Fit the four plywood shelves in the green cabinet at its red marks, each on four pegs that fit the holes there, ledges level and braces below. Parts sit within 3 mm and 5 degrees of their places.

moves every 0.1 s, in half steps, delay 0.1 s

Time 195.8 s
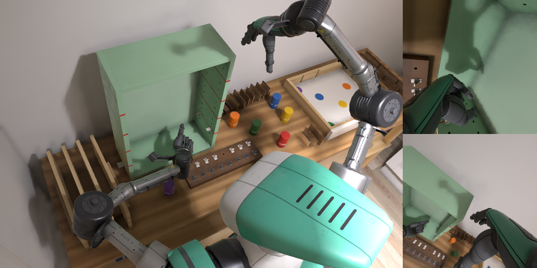C554 R552642424500600500453501588096t515488623i521606624m504606625r487607622l472604602e629648390 L506750435504490599507401490009t515470624i515435626m506456574r490460566l478461560e454701329

L507502493485478471500
L509500494487478472500
L509500494487480472500
L508500491487480472500
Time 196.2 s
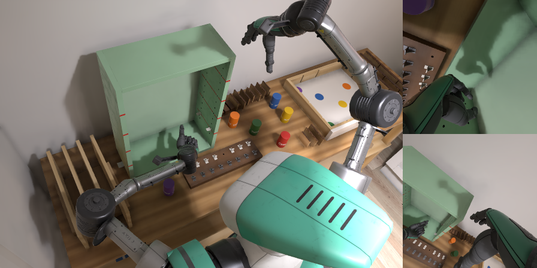C554 R552642424500600500453501588096t515488623i521606624m504606625r487607622l472604602e629648390 L507751434487501599487401499009t515470624i515435626m506456574r490460566l478461560e455702331

L508498491485478471500
L508498491485478471500
L511498491487478472500
L511500491487478472500
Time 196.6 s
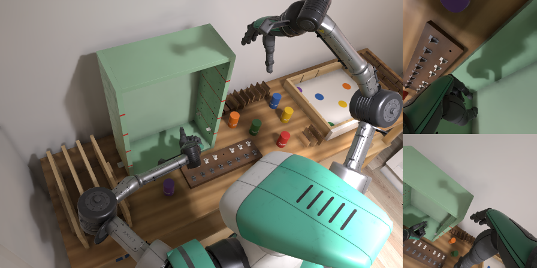C554 R552642424500600500453501588096t515488623i521606624m504606625r487607622l472604602e629648390 L508751431473516595465407505009t515470624i515435626m506456574r490460566l478461560e456702332

L511500491486480474500
L511498491486480474500
L514498490485478471500e506498506
L514498490485478471500
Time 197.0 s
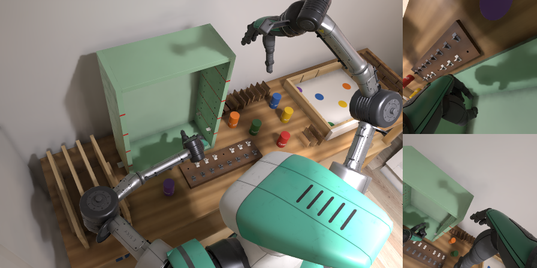C554 R552642424500600500453501588096t515488623i521606624m504606625r487607622l472604602e629648390 L510752429463532587446416507009t515470624i515435626m506456574r490460566l478461560e458703334

L514496490486478474500
L512498489486478474500
L511500491484478473500
L513498492485478471500
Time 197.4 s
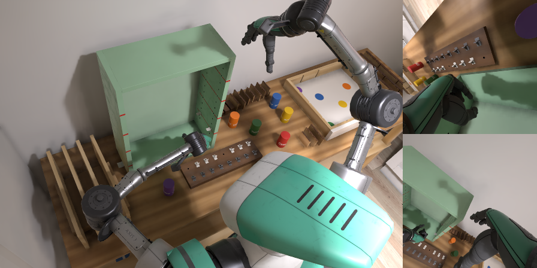C554 R553642424500600500453501588096t515488623i521606624m504606625r487607622l472604602e629648390 L513752426457549576429430505009t515470624i515435626m506456574r490460566l478461560e459704335

L514498490486478474500
L514498490486478474500
L515498491484478473500
L514498493484478473500
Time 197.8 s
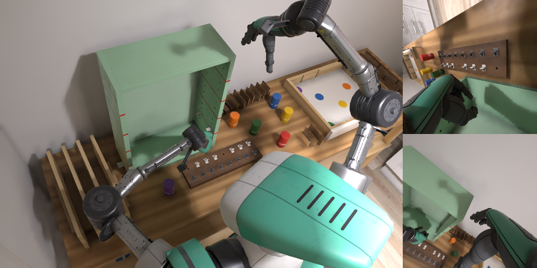C554 R553642424500600500453501588096t515488623i521606624m504606625r487607622l472604602e629648390 L516753424457566562415447499009t515470624i515435626m506456574r490460566l478461560e460706336

L513500492484478473500
L513500492484478473500
L514500493485478476500
L514498493485478476500
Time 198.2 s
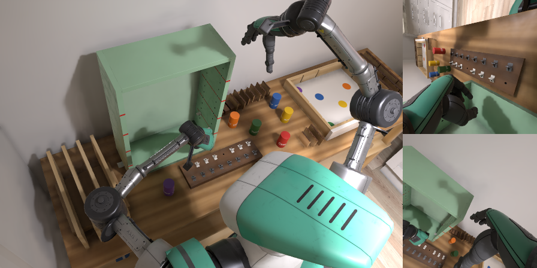C554 R552642424500600500453501588096t515488623i521606624m504606625r487607622l472604602e629648390 L519753421463580547407464489009t515470624i515435626m506456574r490460566l478461560e460708336

L513500494484478473500
L514502497484478473500e500508500
L515504496483478475500
L514504497483478475500
